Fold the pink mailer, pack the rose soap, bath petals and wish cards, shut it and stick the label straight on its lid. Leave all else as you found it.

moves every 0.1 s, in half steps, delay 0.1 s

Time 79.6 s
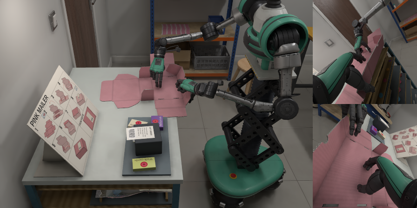C535 R505714608499600500484500401058t515512624i524586625m506583625r490540564l479539559e579667673 L536709572469587538555549432088t515505625i524402626m506401625r490460566l478461559e641687508

L452480502500510500500
L455480508500514500500
L457482517500516500500
L463484528500518498500
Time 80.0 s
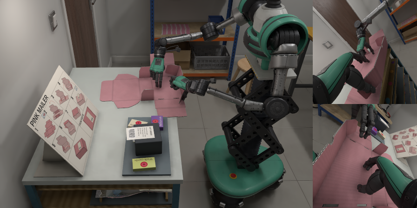C535 R505714608499600500484500401058t515512624i524586625m506583625r490540564l479539559e579667673 L528705573472587540549549428090t516507624i524402626m506401625r490460566l478461559e630687508

L467488536498518500500
L476492542498520500500t498497501
L486496544500520500500t498496501
L496500546500520498500
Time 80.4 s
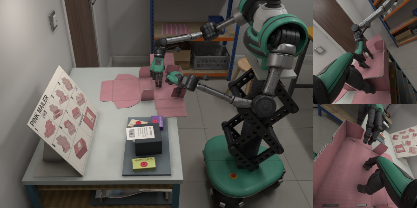C535 R505714608499600500484500401058t515512624i524586625m506583625r490540564l479539559e579667673 L523703581478588543539548422091t515508624i524402626m506401625r490460566l478461559e618686512

L502506546500522498500t499495500
L511508543500524500500
L518512539500522500500
L523514536502520500500
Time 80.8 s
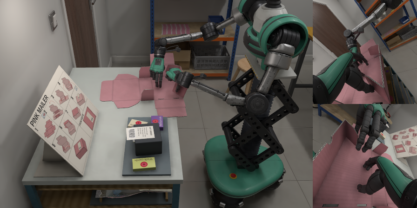C535 R505714608499600500484500401058t515512624i524586625m506583625r490540564l479539559e579667673 L525703590485588546526548416087t514504624i524402626m506401625r490460566l478461559e612686515

L526516530502516498500
L516512518500510498500t501499501
Lt502500501
hold
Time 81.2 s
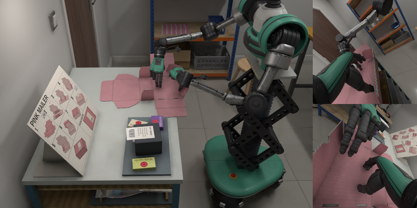C535 R505714608499600500484500401058t515512624i524586625m506583625r490540564l479539559e579667673 L530705595490588547518548414087t513503624i524402626m506401625r490460566l478461559e611687517

Lt502500500
Lt502500500
L493500494500498500500
L476484470500494500500t502501500
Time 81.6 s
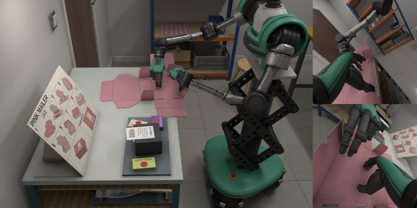C535 R505714608499600500484500401058t515512624i524586625m506583625r490540564l479539559e579667673 L530705595490588547518548414087t515503625i524402626m506401625r490460566l478461559e611687518

L462470440500488500500
L472472414500486500500
L497484403502486498500t500501500
L513498398506492501500t499501500e550498462
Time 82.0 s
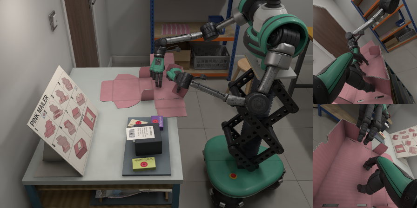C535 R505714608499600500484500401058t515512624i524586625m506583625r490540564l479539559e579667673 L526700581486587546524548416088t516504625i524402626m506401625r490460566l478461559e611685513

L517506397512496503500
L517512397514500503500
L516512395514500503500
L516512395514500503500
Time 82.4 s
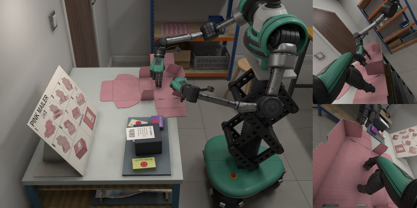C535 R505714608499600500484500401058t515512624i524586625m506583625r490540564l479539559e579667673 L530701560482583553526556421089t515505625i524402626m506401625r490460566l478461559e621684506

L517514399516502504500
L512530419512502503500
L505548442508500502500
L498562471504500501500
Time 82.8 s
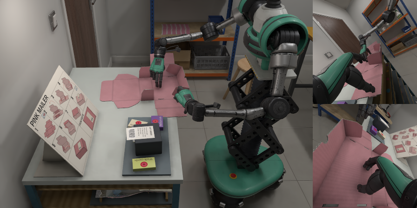C535 R505714608499600500484500401058t515511624i524586625m506583625r490540564l479539559e579667673 L533705542480577560524563426088t515505625i524402626m506401625r490460566l478461559e627683503

L496562491
L494542501
L496518501
hold
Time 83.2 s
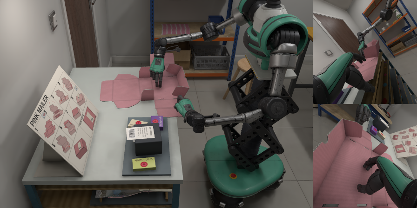C535 R505714608499600500484500401058t515512624i524586625m506583625r490540564l479539559e579667673 L533714539480576561523565427088t515505625i524402626m506401625r490460566l478461559e625684505

hold
L492502517
L490500535
L490482537
